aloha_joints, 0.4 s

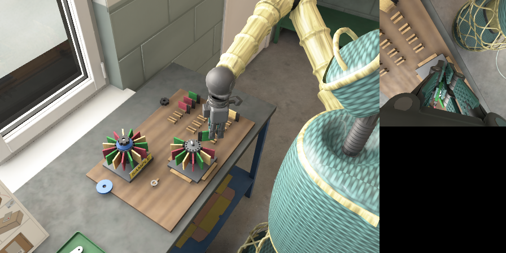R joints 124 34 78 134 -65 -77 -129, 452 -14 174, 1 0 -100, -68 73 0, 6. Torso joints 447. Camera 59 681 1046, 40 -56 -73, -81 -59 0
[2.158, 0.601, 1.359, 2.339, -1.131, -1.347, -2.251, 0.05, 0.447]

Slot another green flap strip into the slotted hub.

[2.159, 0.596, 1.350, 2.346, -1.142, -1.341, -2.235, 0.00, 0.447]
